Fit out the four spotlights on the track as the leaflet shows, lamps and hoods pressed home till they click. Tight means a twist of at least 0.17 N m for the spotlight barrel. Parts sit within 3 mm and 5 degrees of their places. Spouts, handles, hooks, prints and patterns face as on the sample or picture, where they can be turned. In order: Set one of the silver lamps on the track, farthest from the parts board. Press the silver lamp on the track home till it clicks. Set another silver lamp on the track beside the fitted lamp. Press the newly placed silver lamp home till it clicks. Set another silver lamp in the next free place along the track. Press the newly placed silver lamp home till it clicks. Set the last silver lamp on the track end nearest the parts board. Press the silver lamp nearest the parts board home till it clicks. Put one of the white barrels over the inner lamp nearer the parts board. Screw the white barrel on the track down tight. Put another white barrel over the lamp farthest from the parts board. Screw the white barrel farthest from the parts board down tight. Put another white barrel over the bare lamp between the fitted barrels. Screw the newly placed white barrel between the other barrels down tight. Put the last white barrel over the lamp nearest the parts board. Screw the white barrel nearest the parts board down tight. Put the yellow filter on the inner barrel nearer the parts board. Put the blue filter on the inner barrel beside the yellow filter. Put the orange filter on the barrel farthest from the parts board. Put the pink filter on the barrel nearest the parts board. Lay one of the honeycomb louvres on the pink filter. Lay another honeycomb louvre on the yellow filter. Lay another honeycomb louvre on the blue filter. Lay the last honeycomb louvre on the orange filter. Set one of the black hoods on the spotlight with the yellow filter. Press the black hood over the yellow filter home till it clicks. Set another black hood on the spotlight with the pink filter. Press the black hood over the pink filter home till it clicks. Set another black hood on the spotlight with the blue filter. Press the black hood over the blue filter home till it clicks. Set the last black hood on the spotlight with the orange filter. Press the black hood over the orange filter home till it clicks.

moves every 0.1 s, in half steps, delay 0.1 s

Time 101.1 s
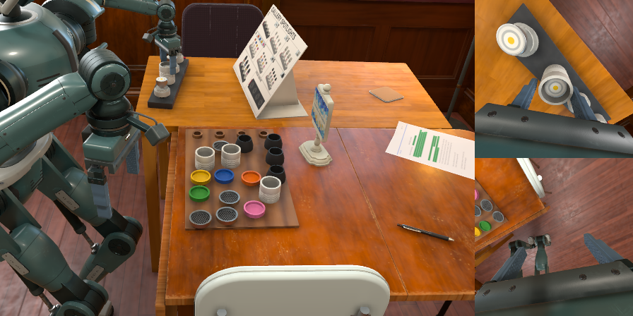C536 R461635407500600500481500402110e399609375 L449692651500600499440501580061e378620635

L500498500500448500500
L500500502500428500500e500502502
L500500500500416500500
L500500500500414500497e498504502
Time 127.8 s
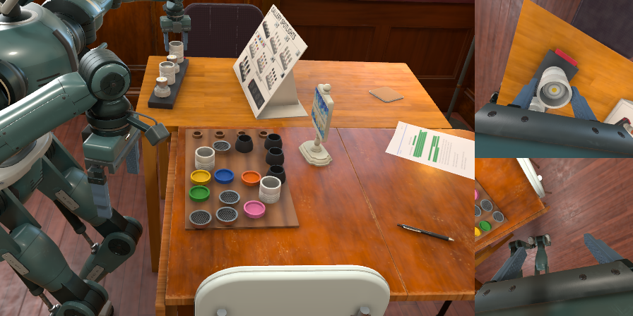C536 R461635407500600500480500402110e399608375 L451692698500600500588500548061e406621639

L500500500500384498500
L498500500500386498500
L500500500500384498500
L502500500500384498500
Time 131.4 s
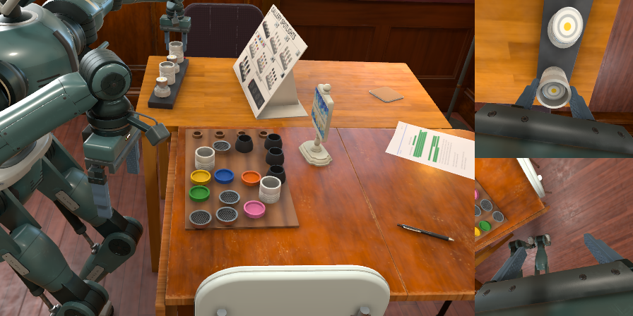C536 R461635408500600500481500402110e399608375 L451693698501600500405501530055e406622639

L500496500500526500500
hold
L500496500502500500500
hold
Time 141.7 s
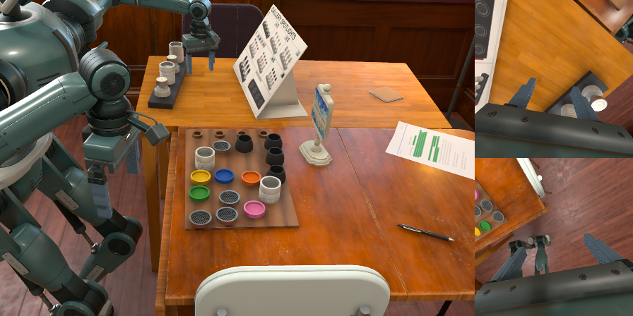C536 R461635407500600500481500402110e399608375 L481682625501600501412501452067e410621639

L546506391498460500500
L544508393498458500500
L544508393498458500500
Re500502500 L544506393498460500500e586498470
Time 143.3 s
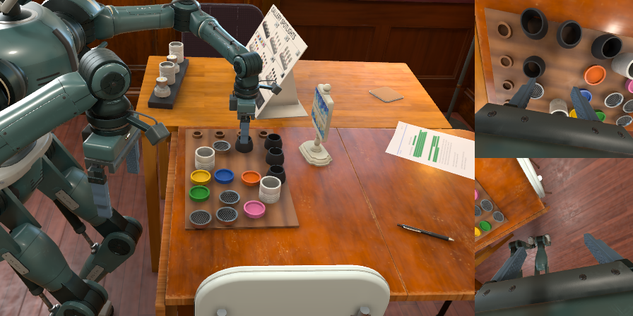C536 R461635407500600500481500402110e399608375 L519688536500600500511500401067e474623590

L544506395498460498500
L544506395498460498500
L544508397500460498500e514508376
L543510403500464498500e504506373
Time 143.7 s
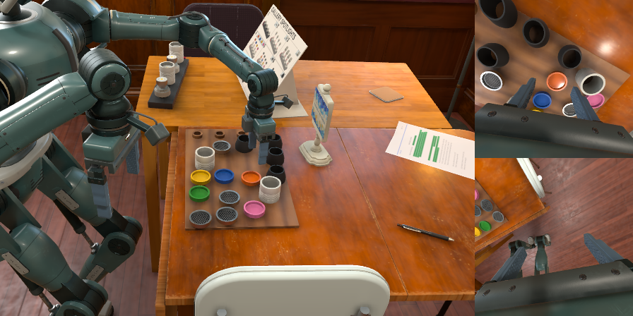C536 R461635408500600500480500402110e399608375 L528689514500600500539500408067e479625566

L533506425500472498500
L523504450500480500500
L514502477
hold
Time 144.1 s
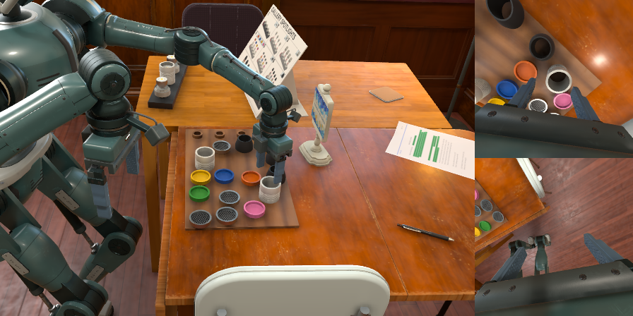C536 R461635407500600500480500402110e399609375 L534691499500600500556500417067e478627547

hold
hold
hold
hold
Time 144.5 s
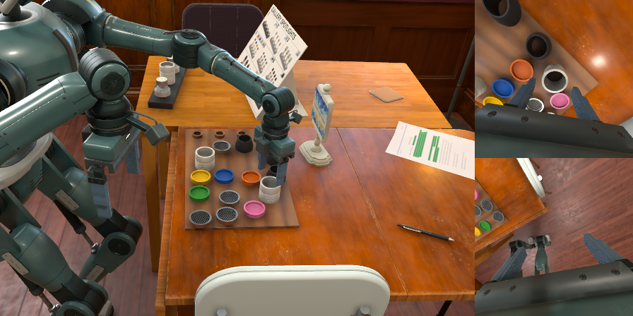C536 R461635407500600500481500402110e399609375 L535691499500600500555500417067e478627547

hold
L500502500
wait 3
L500512500
L502526500
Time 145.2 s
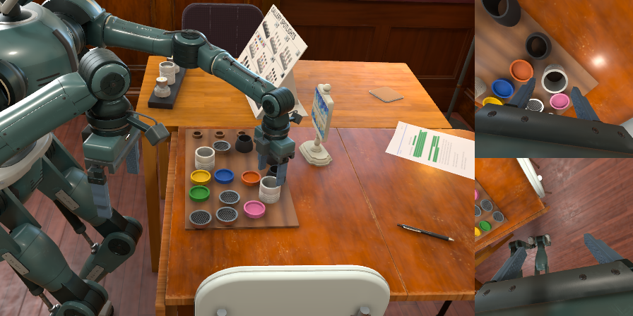C536 R461635407500600500480500402110e399609375 L535691499500600500555500417067e478627547

L502540500
L502544500
L502540500
L502530500
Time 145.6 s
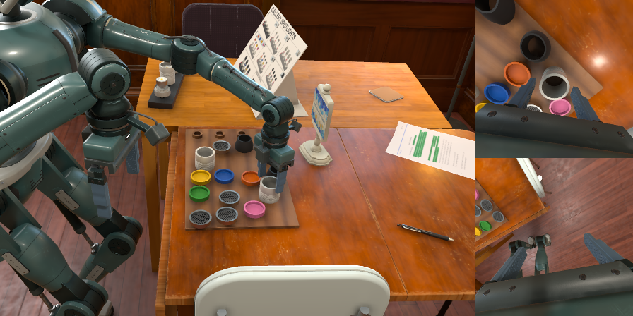C536 R461635407500600500480500402110e399609375 L535700499500600500555500417067e477632544

L500516498
hold
hold
hold
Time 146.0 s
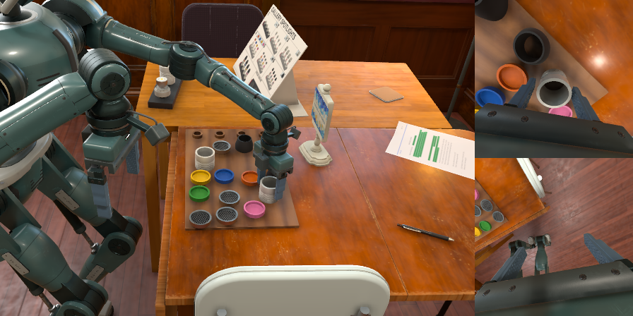C536 R461635407500600500480500402110e399609375 L535703499500600500555500417067e476633543

L502498500500500500460
L502498500500500500460
L500500500500500500460
L500500500500500500460
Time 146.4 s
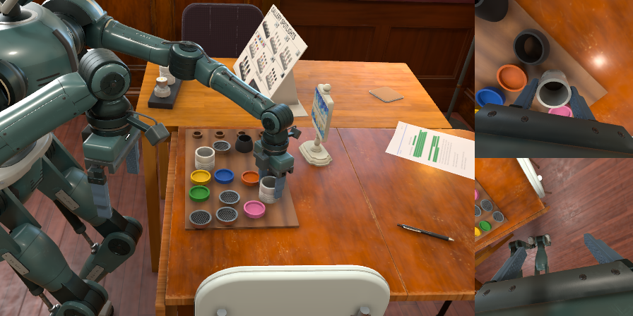C536 R461635407500600500481500402110e399609375 L535702499500600500555500417054e476633543

L500500500500500500490
L500500500500500500490
L500490500500500500490
L500472500
L498446504
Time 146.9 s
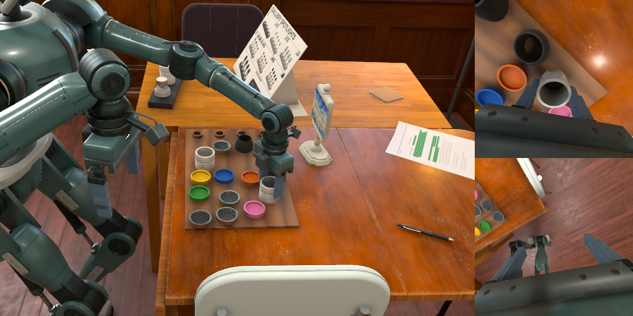C536 R461635407500600500481500402110e399609375 L535701499500600500555500417054e477632544

L495428511
L483428532498490500500e517454573
L466450564498476500500e515460611
L452472591498466500500
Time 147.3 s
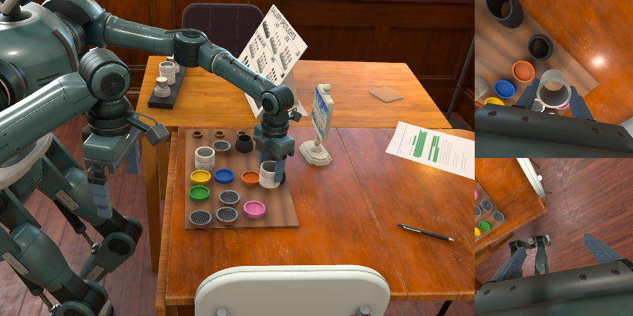C536 R461635407500600500480500402110e399609375 L533687503501600500559499419054e480624559

L445486600498460502500
L443490602500458502500
L444492604500458502500
L444494604500460502500e461488614
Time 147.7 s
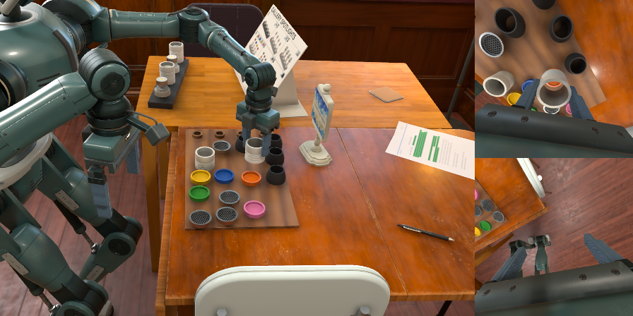C536 R461635407500600500481500402110e399609375 L522684524501600500579499439054e476621587

L444494604498460502500e452488605
L444492604500460502500
L444492606500458502500
L446492606500458502500
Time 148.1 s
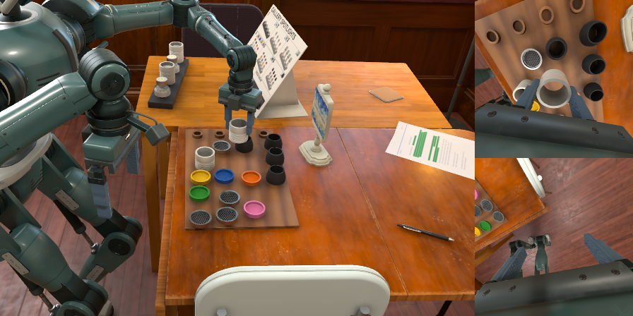C536 R461635407500600500480500402110e399609375 L510682545501600500593499464054e464620608

L446494606500458502500
L444492604500460502500
L444492604500460500500
L446492604500460500500
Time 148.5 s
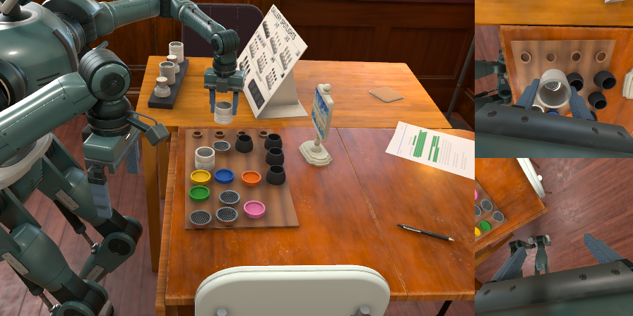C536 R461635407500600500481500402110e399609375 L498681567501600500600499493054e447620625

L446492604500460502500
L446492604500460502500
L444492604500460502500
L446492604500460500500
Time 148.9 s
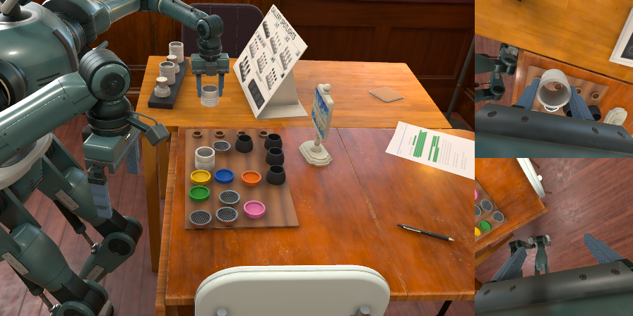C536 R461635407500600500480500402110e399609375 L487679589501600499598500522054e425620636

L446490604500460500500
L446490604500460500500e399510514
Re498494500 L444492604500460502500e404514507
L446492604502462502500e414516500
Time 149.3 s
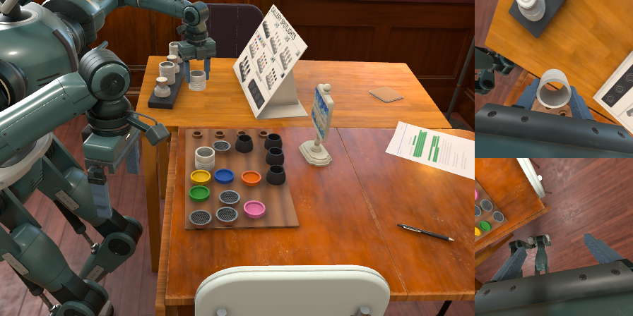C536 R461635407500600500481500402110e399609375 L475677610501600499587500550054e403622639

L446492604502462500500e419506496
L444494604500460500500e423508491
L444494604500460500500
L446496604500460502500
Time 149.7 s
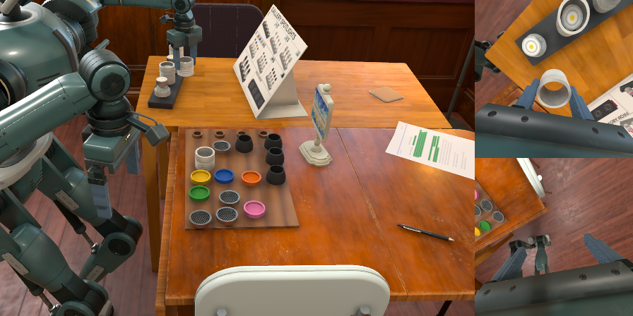C536 R461635407500600500481500402110e399608375 L463676632501600499569500572054e387624638

L446498604502460502500
L445498602502460500500
L446502604502460500500e469504491
L445504602500462500500e481510494
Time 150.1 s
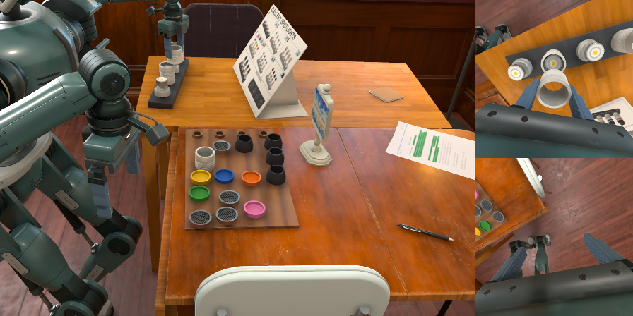C536 R461635407500600500481500402110e399608375 L452676653501600499546500589054e379624636

L449508597500462500500
L456508583502468500500
L466508562502476502500
L481504536502486502500
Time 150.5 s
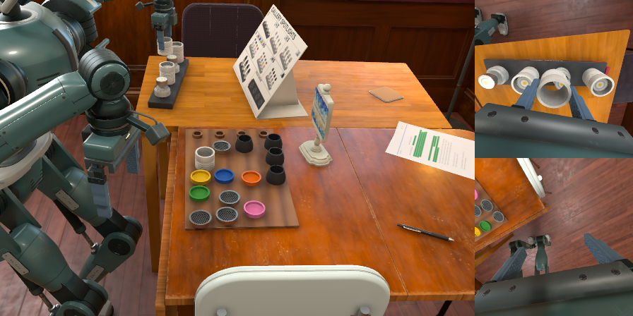C536 R461635408500600500481500402110e399608375 L442677672501600499522500598054e377625635

L493502515
hold
L500500500500500500500
hold
L508500497
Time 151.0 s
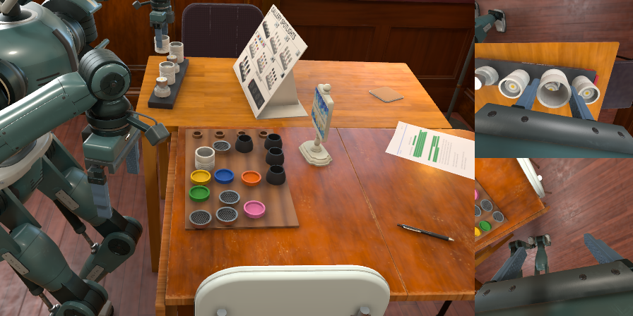C536 R461635407500600500480500402110e399608375 L440678675500600500518500598054e377624635

L522502496
L534506495
L537508492
L531508493
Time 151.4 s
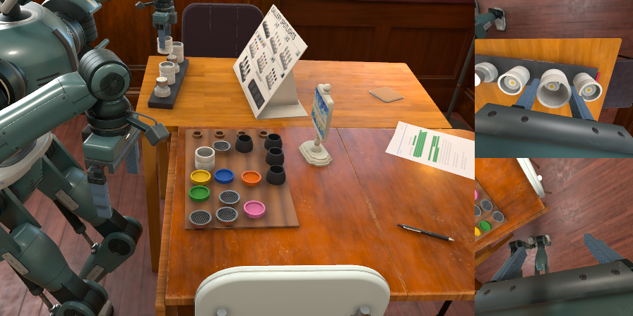C536 R461635407500600500480500402110e399608375 L445679675500600500518500598054e382624637

L522508496500500498500
L512512499
L504518500
L500522500
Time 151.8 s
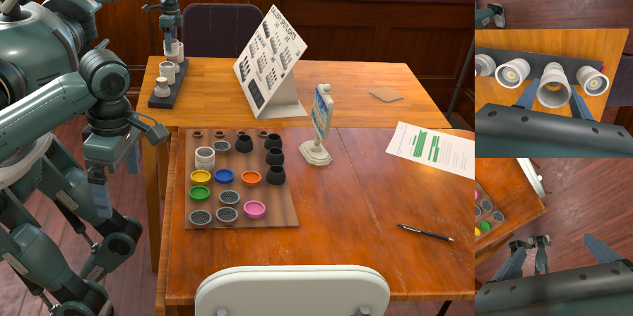C536 R461635407500600500481500402110e399608375 L449681674501600500518500598054e384624637

L500524500
L500528500
L500530500
L500528500e502510500
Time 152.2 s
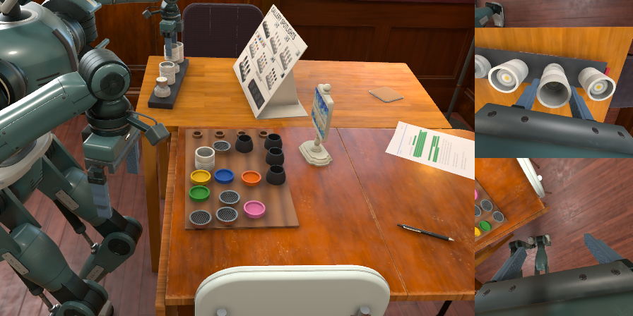C536 R461635407500600500481500402110e399608375 L449687674500600500518500598054e384625637

L500522500
L500516500
L500514500
L500510500
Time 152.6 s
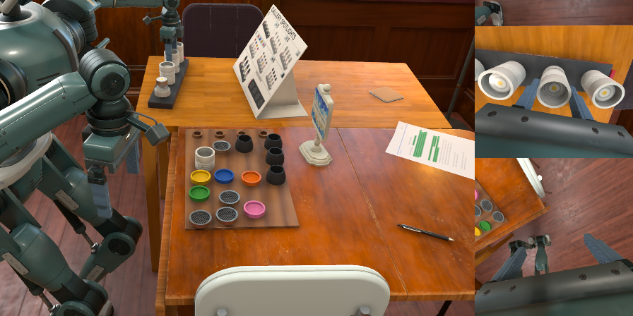C536 R461635407500600500480500402110e399608375 L449691674501600500518500598054e385626637

hold
hold
hold
L500506500500508500500
L500506500502546500500
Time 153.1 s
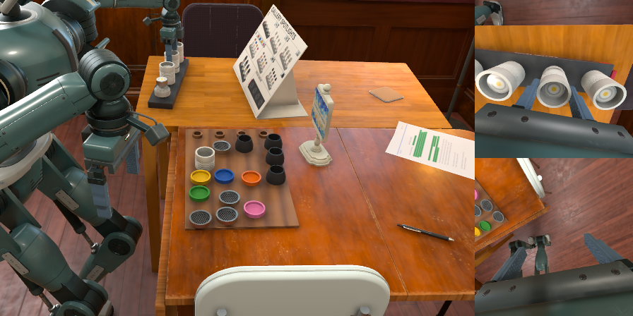C536 R461635407500600500481500402110e399608375 L449691674501600499518501598054e385626637

L500506500502588502500
L500506500502610502500e500502500
L500506500502616502500
L500506500502616500500
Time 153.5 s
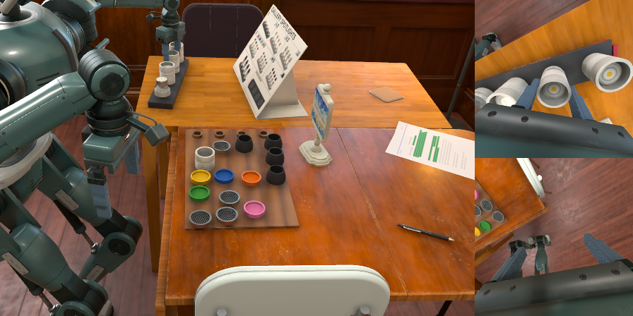C536 R460635407500600500480500402110e399608375 L449691674501600499571500570054e385626637

L500506500502616500500e496500498
L500506500502616502500
L500506500502616502500
L500506500502616500500e498502500
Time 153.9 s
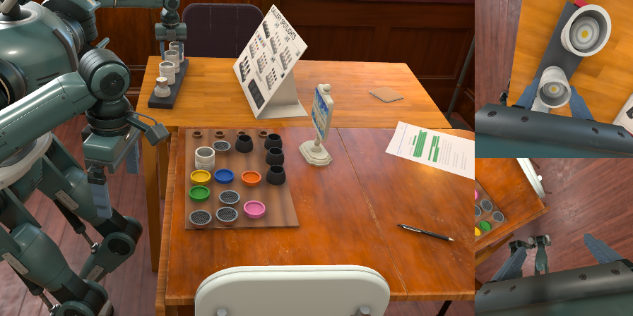C536 R460635407500600500481500402110e399608375 L449691674500600499600500496054e385625637

L500506500500616502500
L500506500500614502500
L500506500502616502500e500500500
L500506500502616502500
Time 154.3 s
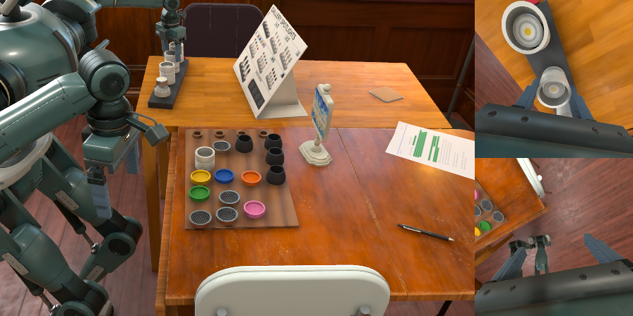C536 R460635407500600500480500402110e399608375 L449691674501600499565499424053e385625637

L500504500502616502500
L500504500502618502500e500498500
L500504500502616502500
L500504500502616502500
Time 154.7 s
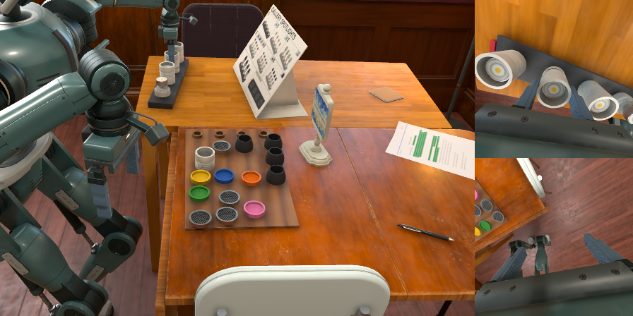C536 R461635407500600500481500402110e399608375 L449692674501600499488499401053e385625637

L500504500504616502500e496502498
L500504500504616500500
L500504500504616500500
L500504500504616500500
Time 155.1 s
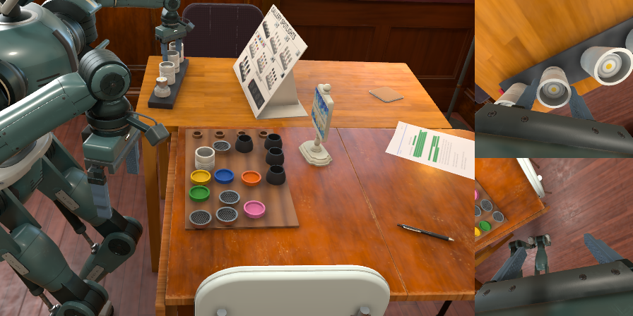C536 R461635407500600500480500402110e399608375 L449692674500600499419499441053e385625637

L500504500502616500500e496500498
L500504500502616500500
L500504500502616500500
L500504500502616500500e496506498
